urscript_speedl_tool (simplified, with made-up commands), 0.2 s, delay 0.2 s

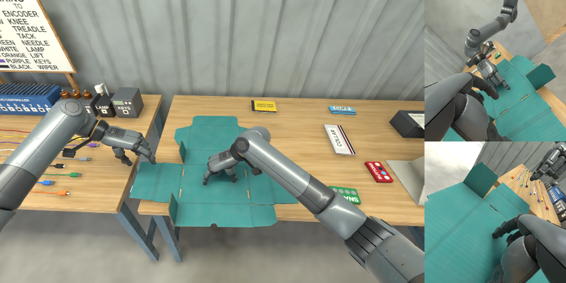R 23 610 400, -2 100 0, -100 -2 0, 62, tips 17 -9 122, 28 97 126, 6 44 75, -13 40 67. L -231 503 402, 24 97 2, -97 24 -1, 47, tips 17 -3 124, 27 -90 125, 6 -44 75, -13 -40 67. Base. Head 0 46. Camera 627, 0 72 70, 100 0 0

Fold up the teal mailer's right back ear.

right: speedl(in_tool([0.000, -0.008, -0.035, 0.00, 0.00, 0.00]), a=5)
right: rq_move(113)
right: set_thumb([-0.006, 0.039, 0.011])
right: set_index([0.000, 0.000, 0.000])
right: set_middle([0.000, 0.000, 0.000])
right: set_ring([0.000, 0.000, 0.000])
left: speedl(in_tool([0.002, -0.039, 0.016, -0.04, 0.02, 0.00]), a=5)
left: rq_move(121)
left: set_thumb([0.001, 0.022, 0.000])
left: set_index([0.001, -0.019, 0.001])
left: set_middle([0.000, 0.000, 0.000])
left: set_ring([0.000, 0.000, 0.000])
set_base([0.000, 0.000, 0.00])
set_head([0.00, 0.00])
